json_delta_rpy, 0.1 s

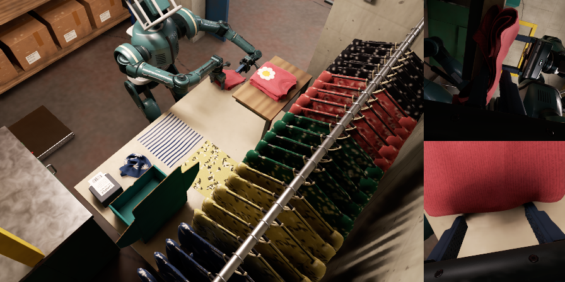R 335 195 25, 0 9 -100, 100 -1 0, 80. L 354 379 8, -1 -100 -5, 0 -5 100, 16. Base. Camera 1178 -892 1501, -33 42 -84, 76 65 3

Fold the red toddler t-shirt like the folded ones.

{"right": {"position": {"x": -0.2, "y": 0.4, "z": 0.0}}, "left": {"position": {"x": 0.1, "y": 0.7, "z": 3.1}, "grip": 0.26}}
